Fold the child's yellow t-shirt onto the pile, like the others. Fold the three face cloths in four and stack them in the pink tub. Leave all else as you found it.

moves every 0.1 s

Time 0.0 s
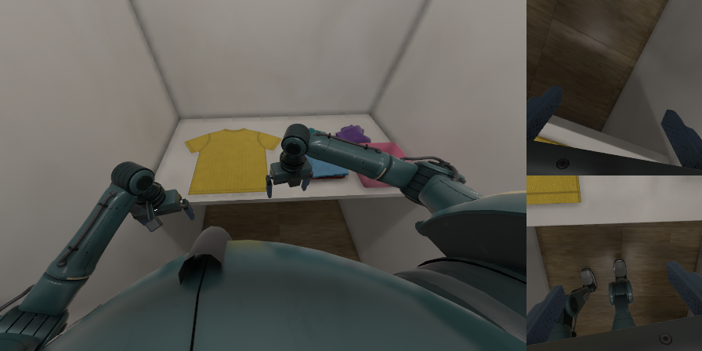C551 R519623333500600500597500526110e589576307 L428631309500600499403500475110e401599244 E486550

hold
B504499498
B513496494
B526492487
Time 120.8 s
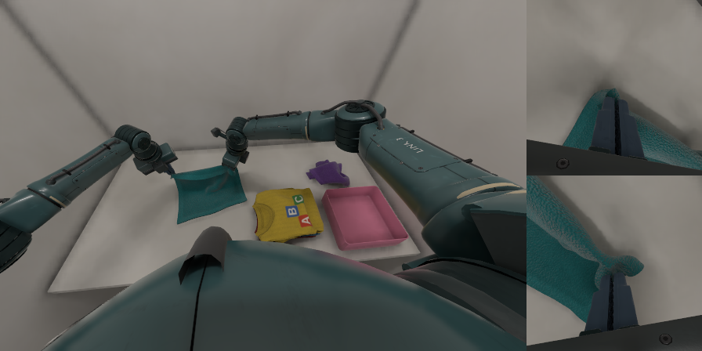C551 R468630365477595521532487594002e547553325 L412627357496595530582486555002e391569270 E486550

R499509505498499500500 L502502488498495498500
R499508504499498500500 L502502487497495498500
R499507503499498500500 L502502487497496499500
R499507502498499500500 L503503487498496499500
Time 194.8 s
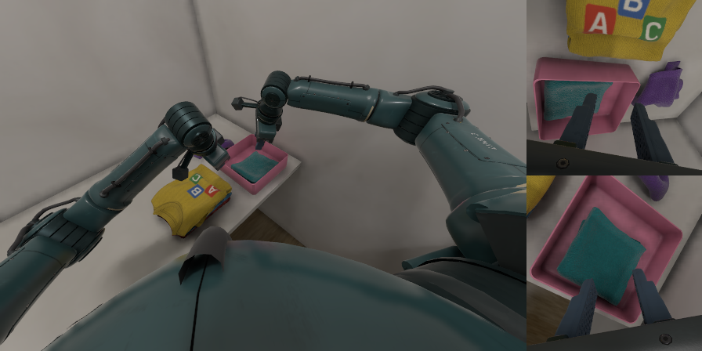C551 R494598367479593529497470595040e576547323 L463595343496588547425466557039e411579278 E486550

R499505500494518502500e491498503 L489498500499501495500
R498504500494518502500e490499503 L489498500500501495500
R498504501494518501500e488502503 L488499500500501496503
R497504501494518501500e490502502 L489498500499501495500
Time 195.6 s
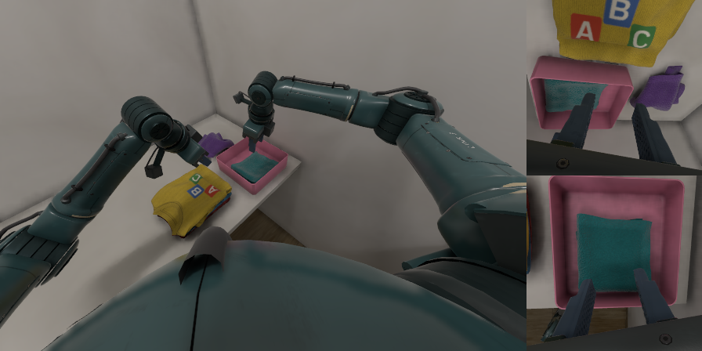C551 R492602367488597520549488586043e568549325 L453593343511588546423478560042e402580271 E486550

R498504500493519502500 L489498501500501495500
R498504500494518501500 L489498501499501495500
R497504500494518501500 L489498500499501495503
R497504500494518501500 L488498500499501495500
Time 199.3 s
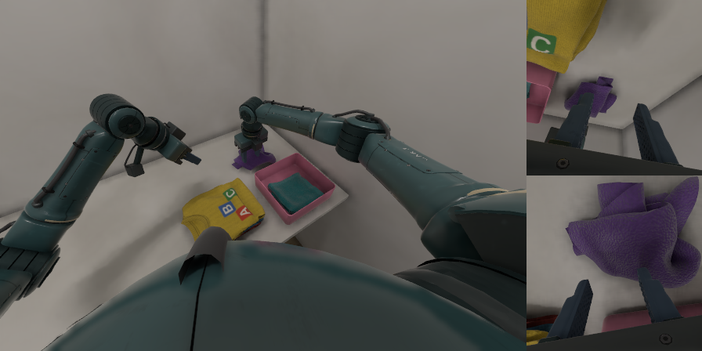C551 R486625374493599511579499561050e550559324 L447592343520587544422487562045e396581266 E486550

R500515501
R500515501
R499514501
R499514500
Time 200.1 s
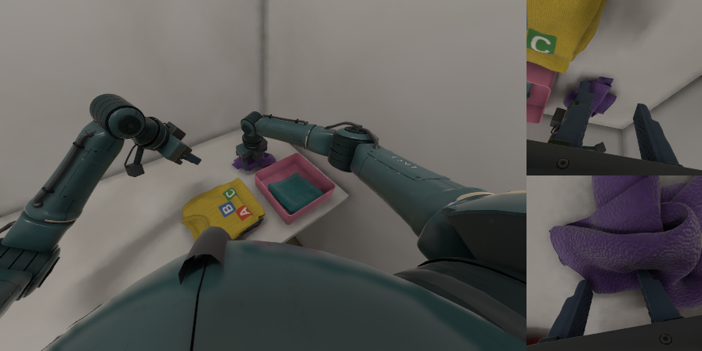C551 R486636374492599511579499561050e547565322 L447592343520587544422487562045e396581266 E486550

R500511500
hold
R500503500
hold
hold
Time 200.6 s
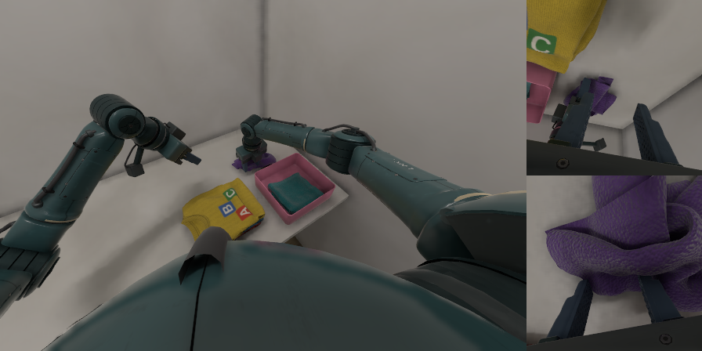C551 R486638374493599512579499561050e546566321 L447592343520587544422487562045e396581266 E486550

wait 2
R501501500500500501494
R501500500500500501490
R500500500500500500490
R499500499499500500497
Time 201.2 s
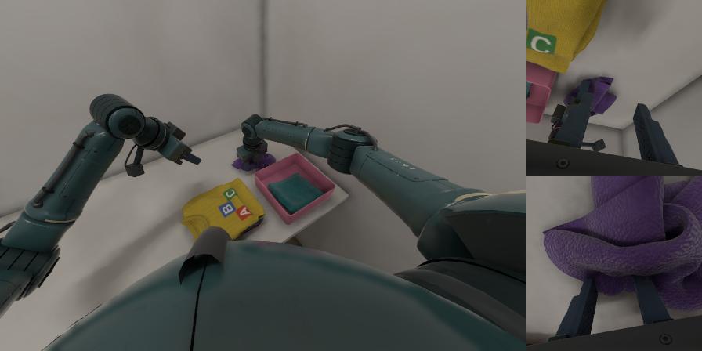C551 R486638374492599512579499561039e547566321 L447592343520587544422487562045e396581266 E486550

R499500500499500500491
R500500500e500496501
hold
hold
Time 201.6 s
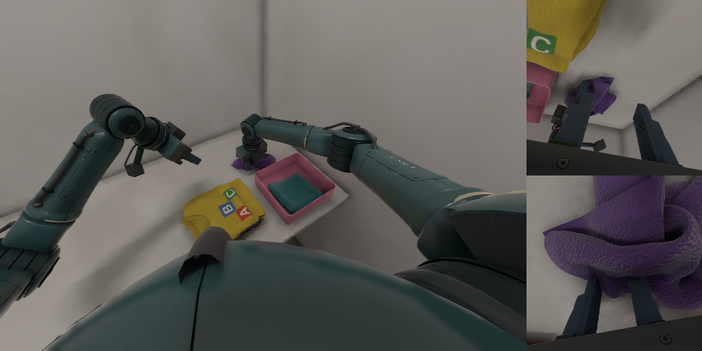C551 R486637374492599511579499561030e546565322 L447592343520587544422487562045e396581266 E486550

hold
R500501500500500500493
R500500500
hold
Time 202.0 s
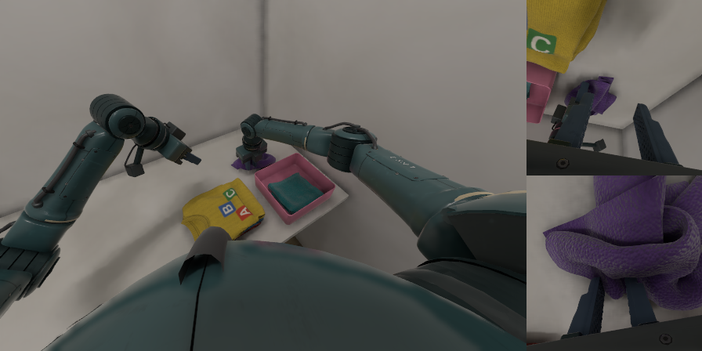C551 R486637374492599512579499561024e546565322 L447592343520587544422487562045e396581266 E486550

hold
R500501500500500500493
hold
hold
hold
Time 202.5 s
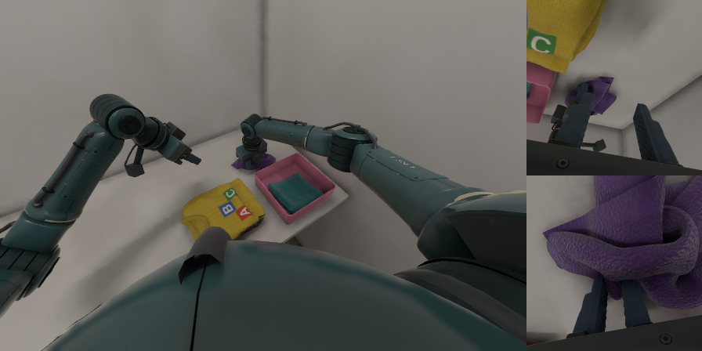C551 R486637374493599512579499561017e546565322 L447592343520587544422487562045e396581266 E486550

R500500500500500501494
hold
hold
hold
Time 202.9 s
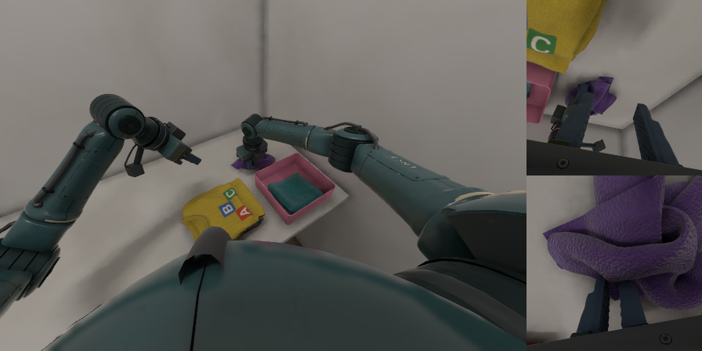C551 R486637374492599512579499561012e547565322 L447592343520587544422487562045e396581266 E486550

R500501500500500500496
hold
R500501500500500500495
R500500500500500500495
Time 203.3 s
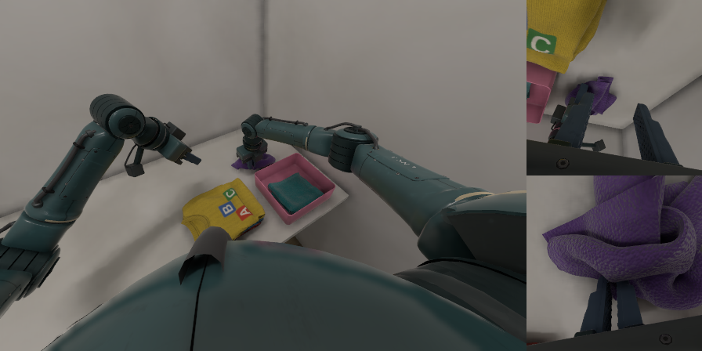C551 R486637374492599512579499561007e547565322 L447592343520587544422487562045e396581266 E486550

hold
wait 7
R500495499
R500490499
R501486499
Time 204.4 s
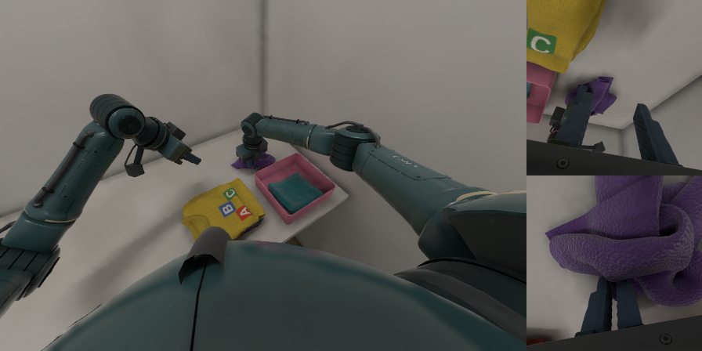C551 R486635374492599512579499561007e548564322 L447592343520587544422487562045e396581266 E486550

R501486498
R502486498
R501486498499500500500
R501486498
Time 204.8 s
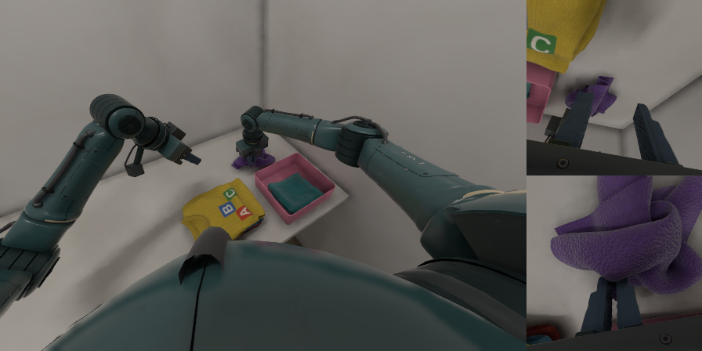C551 R486629373492599512579499561007e551562323 L447592343520587544422487562045e396581266 E486550

R502486498
R502485498501500500500
R501485498
R501486498501499501500
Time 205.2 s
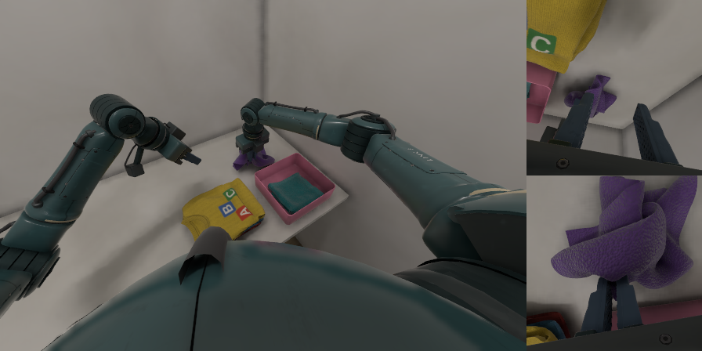C551 R487623372492599512579499561007e554559324 L447592343520587544422487562045e396581266 E486550

R502486497502499501500
R502485497502499501500
R502484497502499501500
R502484496501499501500
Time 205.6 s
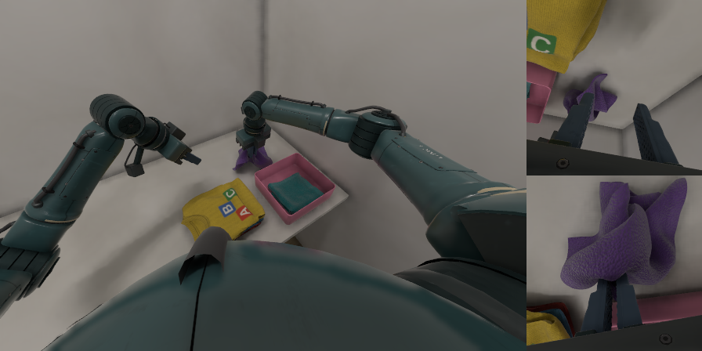C551 R488617371490598515578498562007e558557324 L447592343520587544422487562045e396581266 E486550

R502485496501499501500e508491502
R502485497501499501500
R503486497502499501500
R502491498
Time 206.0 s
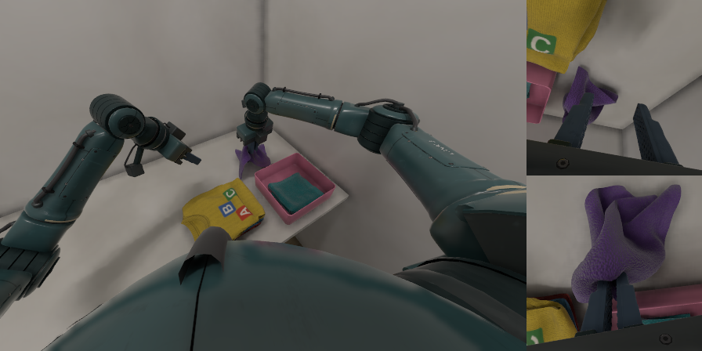C551 R489610370488598517578498563007e562554325 L447592343520587544422487562045e397581266 E486550

hold
hold
hold
hold
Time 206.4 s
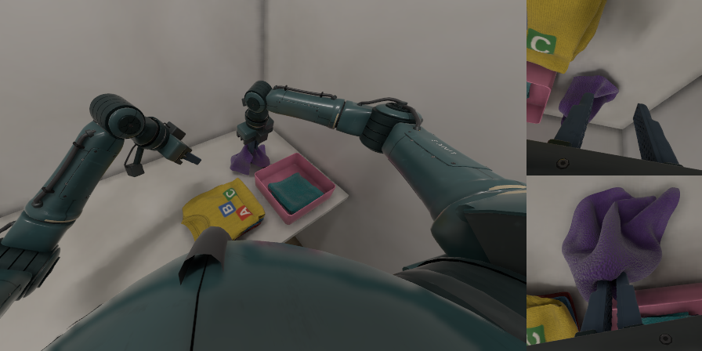C551 R489609369488598517577498563007e562554325 L447592343520587544422487562045e396581266 E486550

hold
hold
hold
hold
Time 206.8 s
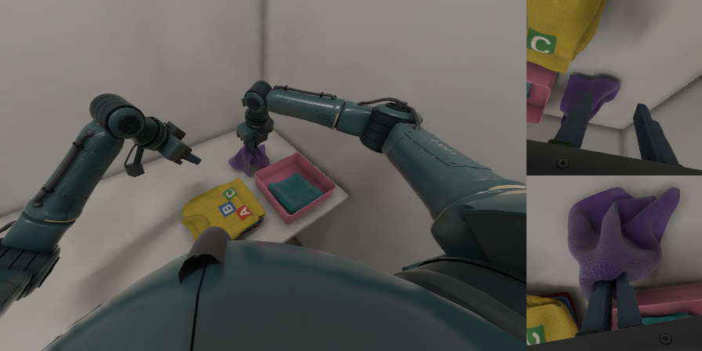C551 R489609369488598517577498563007e562554325 L447592343520587544422487562045e396581266 E486550

hold
hold
hold
hold
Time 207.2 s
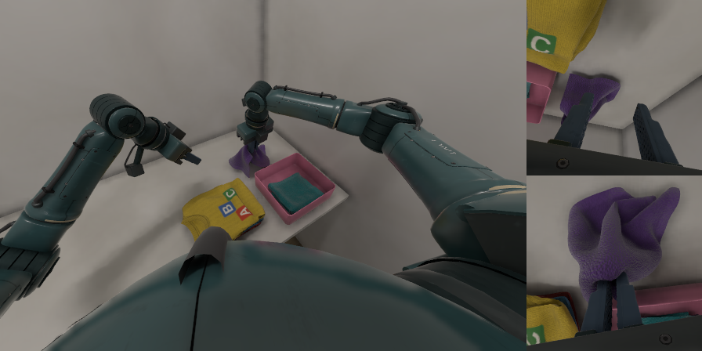C551 R489609369488598517577498563007e562554325 L447592343520587544422487562045e396581266 E486550

hold
hold
hold
hold
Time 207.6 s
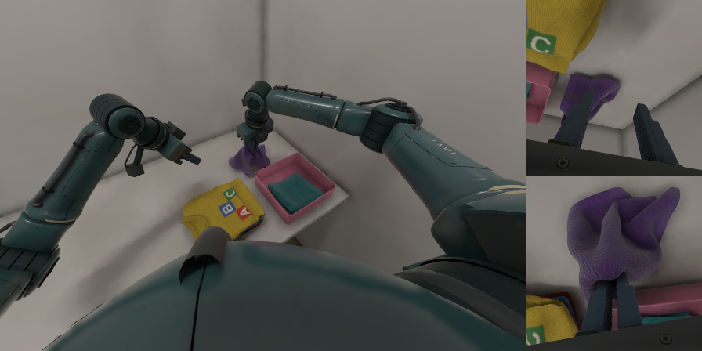C551 R489609369488598517577498563007e562554325 L447592343520587544422487562045e396581266 E486550

hold
hold
hold
hold
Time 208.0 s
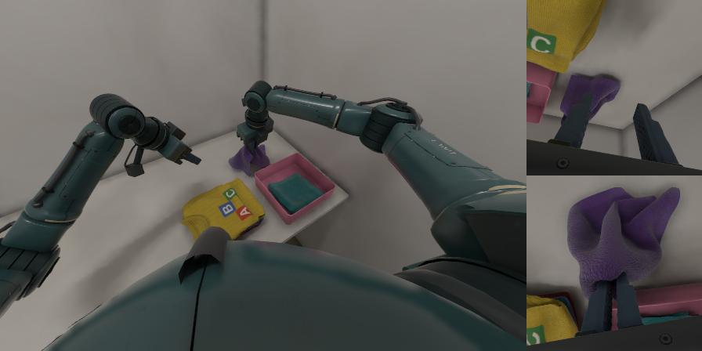C551 R489609369488598517577498563007e562554325 L447592343520587544422487562045e396581266 E486550

hold
hold
hold
hold
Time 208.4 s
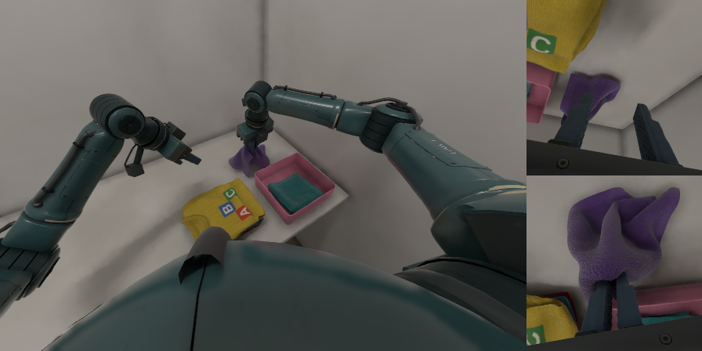C551 R489609369488598517577498563007e562554325 L447592343520587544422487562045e396581266 E486550

R498490502500502501500 L503499500505498497500
R497480504500504501500 L505497499509497495500
R496475505500505502500 L506496499511497494500
R496476505500506502500 L507496499511496494500
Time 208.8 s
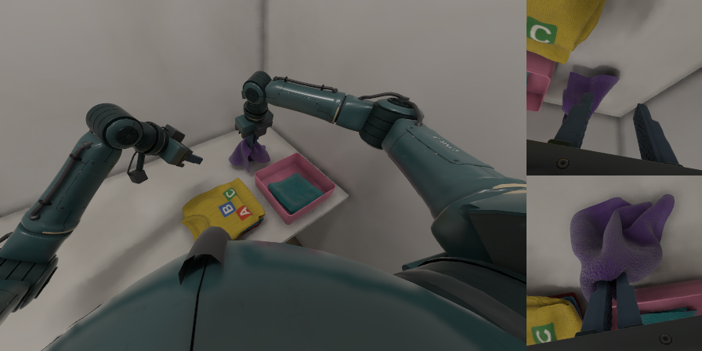C551 R488603371487598518580499559007e561551325 L448591343524581554420485558045e396584262 E486550

R496476505501506502500 L507496499511496493500
R496477504501506502500 L506495499511496493500
R495476504500506502500 L506496500511496494500
R496477504500507502500 L507496499511497494500
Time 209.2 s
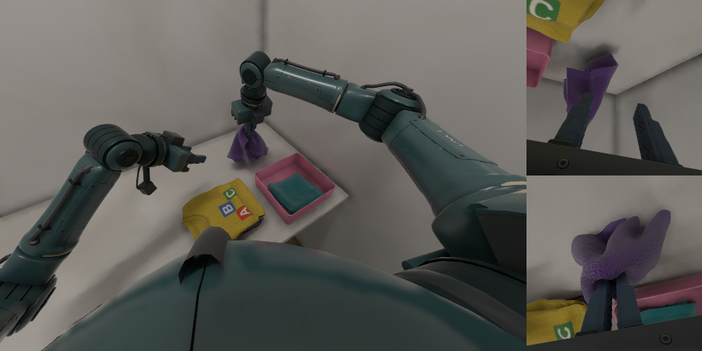C551 R486593373486597520585501552007e560547326 L451589342527569568415484550045e396589255 E486550

R497477504500507502500 L506496499511497494500
R497477504500506502500e497487501 L506495499512496494500
R497477503500507503500e498487501 L506495499512496493500
R497478503500509504500e498489501 L506496498511496493503
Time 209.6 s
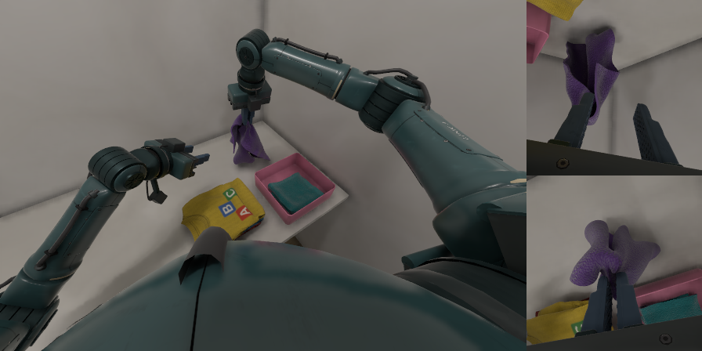C551 R485583374485597521590504544007e558542327 L454587342528553580411484542045e397595247 E486550

R497477502500509504500 L506496498511496494500
R497477502500509504500 L506495499511496494500
R497478503500509503500 L505495499511497494500
R497478503500509503500 L505495498511497494500
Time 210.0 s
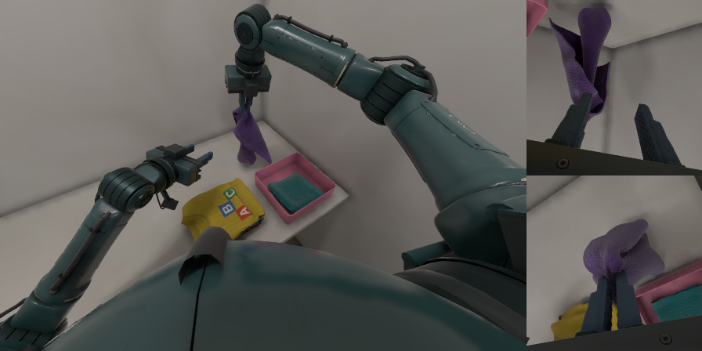C551 R484573375483596523594509531007e557538327 L456585341528537589407486535048e401601240 E486550

R497478502500510504500 L505496498511496494500
R497478501500510504500 L505496498511496493500
R497478502500509504500 L505495498511496494500
R497478502500509504500 L505495498511496494500
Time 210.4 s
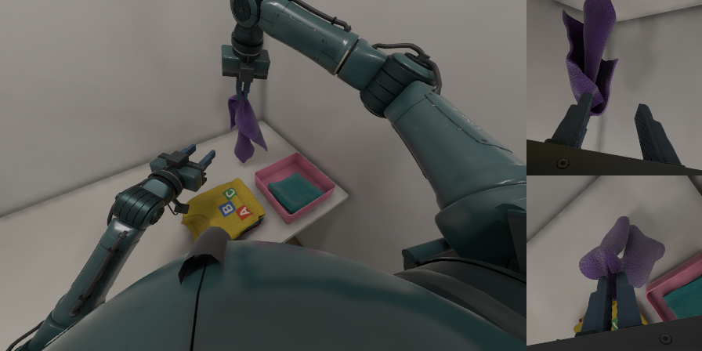C551 R482563376481595526597515518007e555534327 L458583340525520595404490527048e409607232 E486550

R497479501500509504500 L506495497511496494500
R497479501500509503500 L505496497511497494500
R497478501500509503500 L504495497511497494500
R497478501500509504500 L504495497511496493503
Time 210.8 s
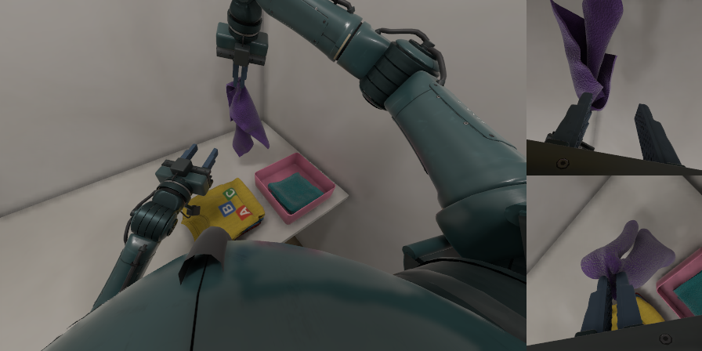C551 R481554377480594528598519505007e553530326 L460581339521502598402494521048e420612224 E486550

R498478500500509504500 L505495497511496493500
R499481500500509504500e498487499 L505496497511496494500
R499488500500506502500 L503498498
L501499499502499499500
